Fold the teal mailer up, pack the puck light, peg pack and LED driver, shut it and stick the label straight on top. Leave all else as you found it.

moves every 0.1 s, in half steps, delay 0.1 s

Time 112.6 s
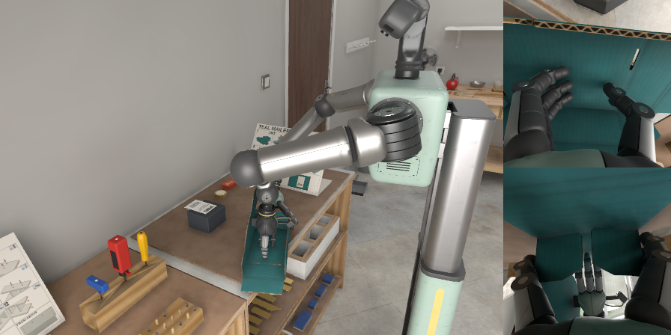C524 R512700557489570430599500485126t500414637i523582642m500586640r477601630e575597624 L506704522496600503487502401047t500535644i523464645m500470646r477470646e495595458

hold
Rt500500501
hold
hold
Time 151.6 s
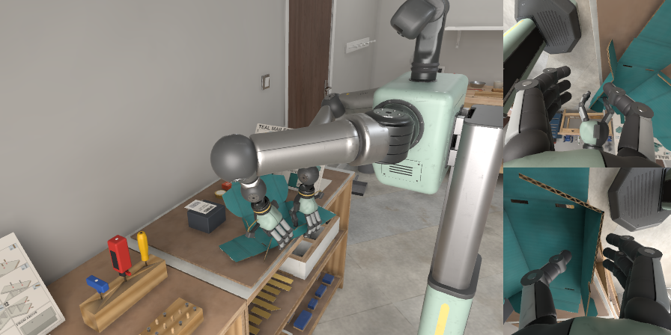C524 R542695545494600507568509427048t500466645i523536646m500532646r477533647e578591596 L514678503530591528432500573051t500535645i523467647m500466647r477468646e490572419

R505450494498518501500e490450502
R500456503497538500500e491456501
R489468515496566501500e495460503
R478478525494590502500e502476506 L503498500
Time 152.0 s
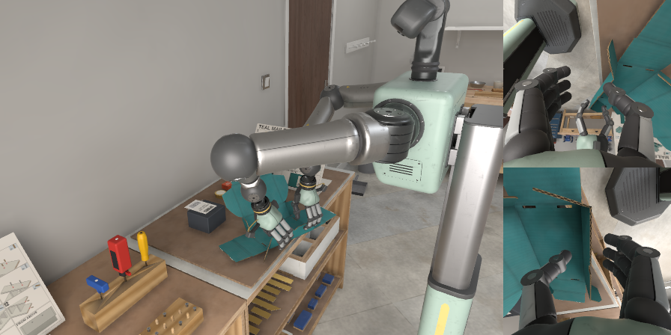C524 R542686544495600507556508418049t500466645i523534646m500532646r477533647e577583597 L514678503530591528432500573051t500535645i523467647m500466647r477468646e490571419

R472486530494598502500e511500512
R473492531494602502500e514514512
R471506532494600502500e515526511
R468520535494602502500e516536508
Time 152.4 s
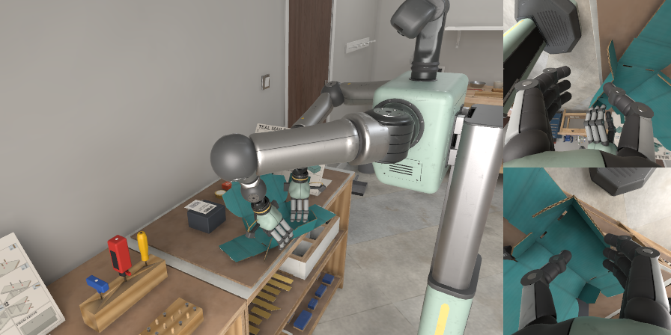C524 R536682550497600505488504401049t500466645i523534646m500533646r477533647e578581599 L514678503530591528432500573051t500535645i523467647m500466647r477468646e490571419

R468532535494600502500e512538504
R469542532495594503500e512544499
R481556521497558502500e506544491
R492568510498524501500e502542486
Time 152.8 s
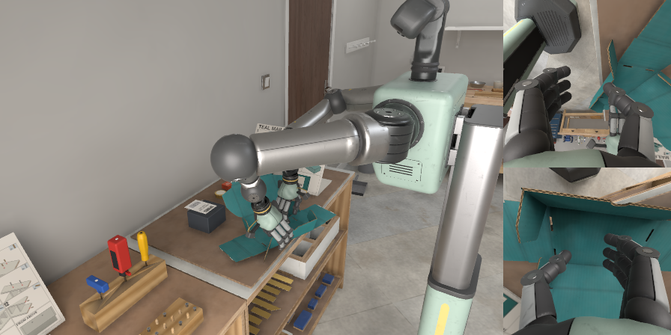C524 R529689557498600502424499435049t500466645i523534646m500533646r477533647e581589600 L514678503530591528432500573051t500535645i523467647m500466647r477468646e490571419

R500562503e498534484
R503550500
R503540500e505532489
R503532500
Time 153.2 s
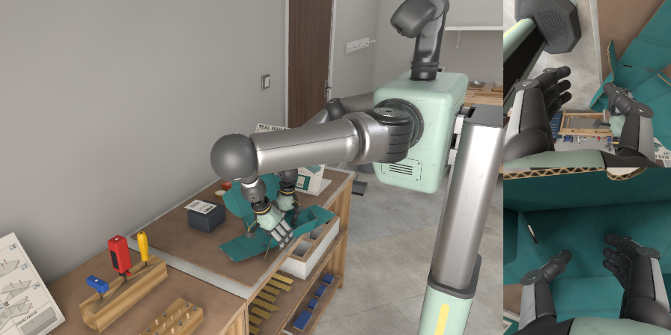C524 R527702558498600501417499444049t500466645i523533646m500533646r477533647e581597596 L514678503530591528432500573051t500535645i523467647m500466647r477468646e490571419

R504528502
Rt500500501i500501501m500502501
hold
Rr500501501
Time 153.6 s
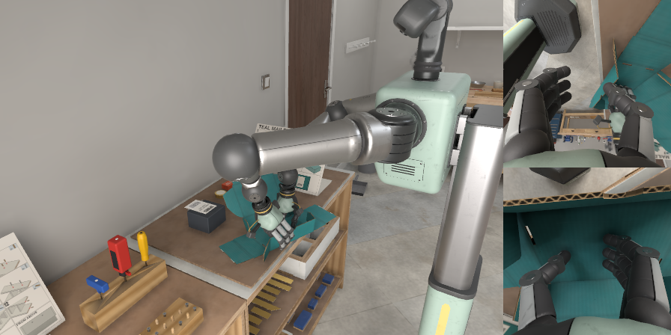C524 R527703558498600501417499444049t500465644i523532646m500532646r477532646e581599595 L515678503530591528432500573051t500535645i523467647m500466647r477468646e490571420

Rt500501502i500502502m500503501r500502501 L497502502500502500500
L472524505503508500500
Rm500504501 L444550508507514500500
Ri500502502r500502501 L437562508507516500500
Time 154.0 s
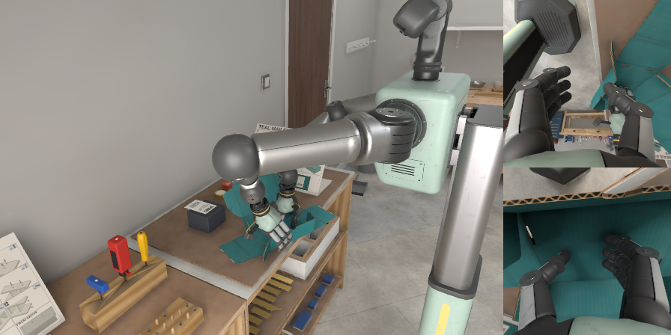C524 R527703558498600501417499444049t500465644i523532646m500532646r477532646e581599595 L512680503531591528434499575051t500535645i523467647m500466647r477468646e489572421

R506528501500500503500 L441562510506514501500
Ri500503502r500503501 L461558518504508502500e497542534
R507528503t500501502 L480552524
Ri500504502m500503501 L484536533
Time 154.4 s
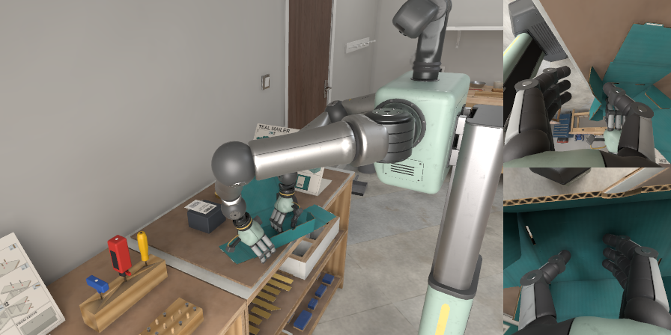C524 R527703558498600501417499444050t500465645i523532646m500533646r477532647e581599596 L500693505533590529442496581051t500535645i523467647m500466647r477468646e488580428

Rm500503501r500504500 L479516544
L476506549504498502500
Ri500504501 L477500548506496505500
Ri500505501r500499500 L479496547510494508500
